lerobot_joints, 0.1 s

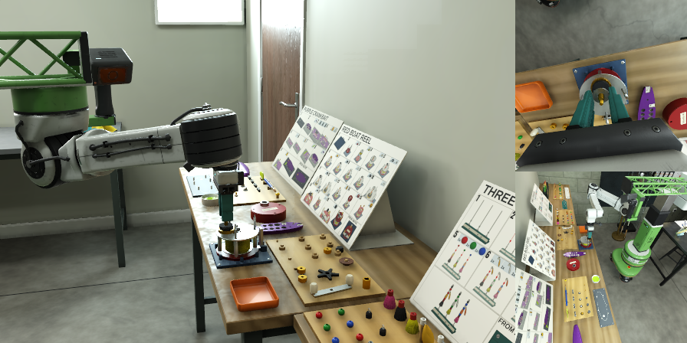R joints 50 101 -91 138 96 -81 95, 709 65 117, 0 0 -100, 13 99 0, 29. Torso joints 320. Base. Camera 372 -1070 564, 34 90 -27, 94 -35 -1
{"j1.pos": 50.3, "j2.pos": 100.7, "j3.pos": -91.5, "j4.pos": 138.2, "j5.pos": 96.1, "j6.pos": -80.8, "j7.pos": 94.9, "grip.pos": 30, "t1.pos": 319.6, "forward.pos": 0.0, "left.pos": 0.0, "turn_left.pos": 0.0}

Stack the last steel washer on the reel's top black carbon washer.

{"j1.pos": 50.1, "j2.pos": 100.2, "j3.pos": -92.3, "j4.pos": 138.3, "j5.pos": 95.1, "j6.pos": -80.7, "j7.pos": 95.1, "grip.pos": 0, "t1.pos": 319.6, "forward.pos": 0.0, "left.pos": 0.0, "turn_left.pos": 0.0}
